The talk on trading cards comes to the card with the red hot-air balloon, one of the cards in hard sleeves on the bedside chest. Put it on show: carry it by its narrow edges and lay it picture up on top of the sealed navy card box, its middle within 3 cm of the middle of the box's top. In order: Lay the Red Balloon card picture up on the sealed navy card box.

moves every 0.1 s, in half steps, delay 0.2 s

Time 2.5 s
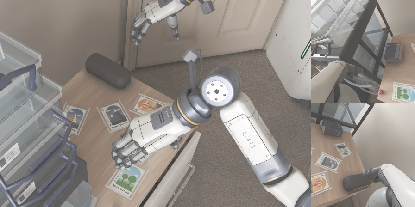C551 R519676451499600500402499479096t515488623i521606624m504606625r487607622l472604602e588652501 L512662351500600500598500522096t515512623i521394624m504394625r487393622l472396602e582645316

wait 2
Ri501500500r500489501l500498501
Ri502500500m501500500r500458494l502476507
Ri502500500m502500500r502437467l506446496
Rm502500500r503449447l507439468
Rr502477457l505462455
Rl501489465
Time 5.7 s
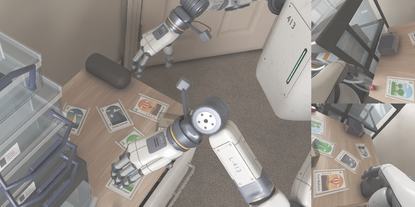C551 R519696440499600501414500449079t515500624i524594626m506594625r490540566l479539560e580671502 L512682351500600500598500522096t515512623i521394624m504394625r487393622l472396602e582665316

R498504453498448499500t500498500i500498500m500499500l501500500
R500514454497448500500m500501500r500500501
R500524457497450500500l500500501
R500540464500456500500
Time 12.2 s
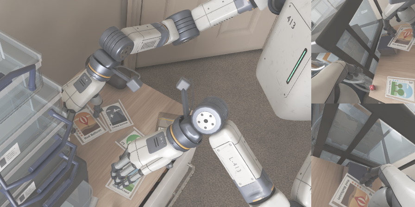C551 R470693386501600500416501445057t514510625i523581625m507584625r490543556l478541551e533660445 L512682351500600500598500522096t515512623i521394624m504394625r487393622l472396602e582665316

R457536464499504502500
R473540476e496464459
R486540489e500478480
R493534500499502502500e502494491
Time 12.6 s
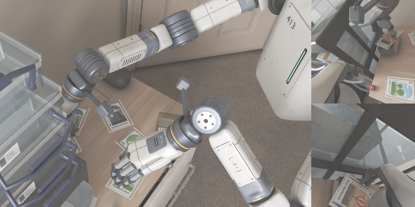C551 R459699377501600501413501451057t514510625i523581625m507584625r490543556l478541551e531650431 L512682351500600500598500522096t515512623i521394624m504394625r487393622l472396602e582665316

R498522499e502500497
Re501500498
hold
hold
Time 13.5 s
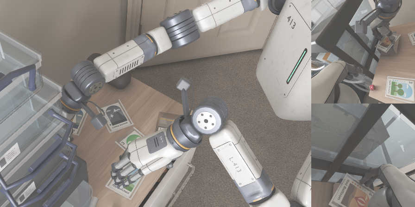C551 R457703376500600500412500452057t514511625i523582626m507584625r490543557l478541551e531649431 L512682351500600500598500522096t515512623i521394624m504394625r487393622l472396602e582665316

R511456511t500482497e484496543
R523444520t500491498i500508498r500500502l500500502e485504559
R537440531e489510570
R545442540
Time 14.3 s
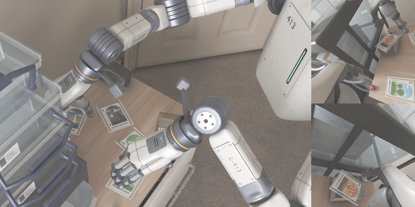C551 R469684385499600500412499452096t515490623i523604625m506604626r490541566l479539559e528651454 L512682351500600500598500522096t515512623i521394624m504394625r487393622l472396602e582665316

hold
R503498502
hold
hold
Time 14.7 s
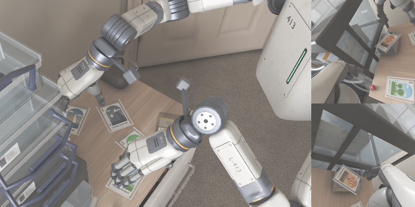C551 R473681389500600500412500452096t515490623i523604625m506604626r490540566l479539559e528651457 L512682351500600500598500522096t515512623i521394624m504394625r487393622l472396602e582665316

hold
hold
hold
hold
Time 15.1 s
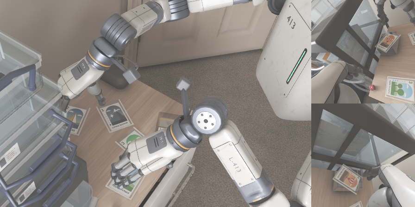C551 R473681389500600500412500452096t515490623i523604625m506604626r490540566l479539559e528651457 L512682351500600500598500522096t515512623i521394624m504394625r487393622l472396602e582665316

hold
hold
hold
hold
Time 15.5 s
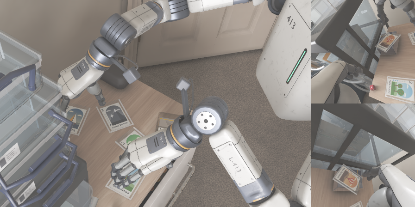C551 R473681389500600500412500452096t515490623i523604625m506604626r490540566l479539559e528651457 L512682351500600500598500522096t515512623i521394624m504394625r487393622l472396602e582665316

done
